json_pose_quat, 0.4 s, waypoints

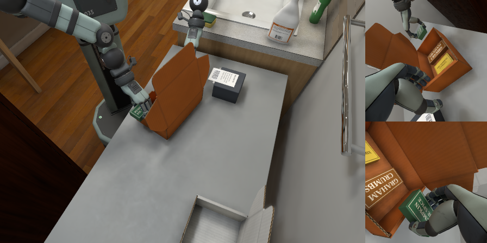R 504 -33 122, 8 -15 -99, 92 38 1, 46, tips 13 10 104, 18 69 105, 3 69 105, -10 69 102. L 396 253 144, 16 6 -99, -61 79 -5, 42, tips 13 -12 104, 18 -66 105, 3 -66 105, -10 -67 102. Base. Camera 979 -158 773, -45 29 -84, 53 85 0
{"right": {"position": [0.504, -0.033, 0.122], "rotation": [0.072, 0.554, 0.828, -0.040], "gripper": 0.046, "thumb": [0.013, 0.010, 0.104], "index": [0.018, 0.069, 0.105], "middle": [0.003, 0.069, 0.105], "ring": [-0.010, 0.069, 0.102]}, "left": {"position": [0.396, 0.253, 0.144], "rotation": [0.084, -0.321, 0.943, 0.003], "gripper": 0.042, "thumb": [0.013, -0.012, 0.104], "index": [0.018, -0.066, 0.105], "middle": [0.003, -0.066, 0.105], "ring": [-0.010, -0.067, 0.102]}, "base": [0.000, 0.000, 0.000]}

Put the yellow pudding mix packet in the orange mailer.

{"right": {"position": [0.485, 0.047, 0.119], "rotation": [0.071, 0.554, 0.828, -0.040], "gripper": 0.031, "thumb": [0.013, 0.022, 0.103], "index": [0.018, 0.062, 0.104], "middle": [0.003, 0.066, 0.105], "ring": [-0.010, 0.067, 0.102]}, "left": {"position": [0.397, 0.253, 0.145], "rotation": [0.084, -0.322, 0.943, 0.005], "thumb": [0.013, -0.011, 0.104], "index": [0.018, -0.067, 0.106], "ring": [-0.011, -0.067, 0.102]}}
